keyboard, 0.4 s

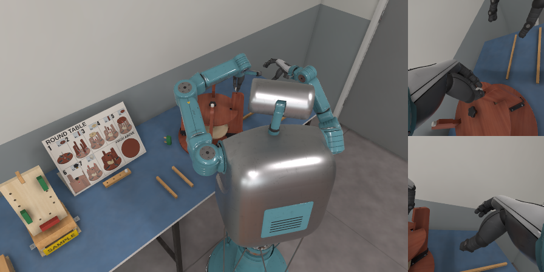R 340 838 1326, -59 74 31, -14 -47 87, 81, tips 15 -2 124, 21 95 126, 4 94 125. L 181 866 1240, 0 100 -1, 4 -1 -100, 7, tips 15 -35 124, 21 -56 125, 4 -58 125. Base. Camera 1216, 1 70 72, 100 -2 0

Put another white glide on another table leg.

R> x1 L> d1 f1 w1 x7 thumb -1 3 1 index 1 -2 1
